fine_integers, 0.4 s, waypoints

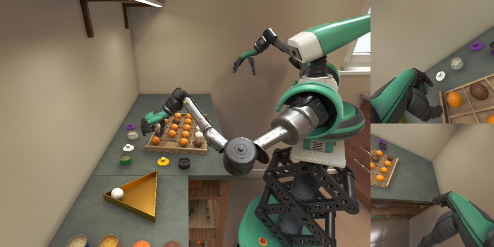R 421 -209 251, 0 0 -100, 100 0 0, 96, tips 15 -12 123, 21 106 124, 4 106 125, -13 107 122, -28 104 102. L 605 410 85, 13 9 -99, -78 -61 -16, 33, tips 16 -14 124, 15 -80 125, 6 -43 74, -10 -41 65, -22 -39 59. Camera 70 963 544, 48 -74 -47, -84 -54 -1
42067,-20929,25054,-22216,-22212,23,9600,1494,-1202,12307,2111,10563,12425,395,10632,12533,-1255,10666,12163,-2814,10435,10224,60454,41034,8522,-26980,13088,-1084,3284,1551,-1371,12426,1542,-7967,12497,627,-4343,7403,-962,-4065,6542,-2170,-3937,5904

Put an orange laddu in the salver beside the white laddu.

42058,-20934,25072,-22209,-22212,12,9600,1492,-1200,12307,2113,10562,12425,393,10631,12533,-1256,10666,12164,-2815,10434,10224,61470,37741,7062,-27141,13164,-989,3285,1561,-1438,12426,1545,-7913,12497,629,-4348,7352,-964,-4070,6521,-2146,-3932,5870
